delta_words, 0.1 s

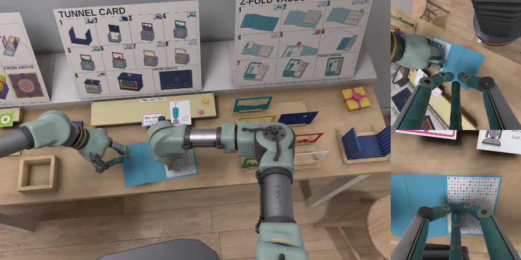R -86 1066 357, -2 99 13, 95 6 -32, 5, tips 0 -11 146, 10 6 146, -8 4 145. L -215 960 326, 53 85 0, -42 26 -87, 9, tips 0 12 146, 11 -6 147, -11 -6 146. Base. Camera 1081, 0 92 39, 100 0 0

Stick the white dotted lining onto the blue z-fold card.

R right 1 down 9 near 1 tipaway 0 close 5t500508496i490494494m508495495 L away 1 open 1i500501500m500500500 B500500500
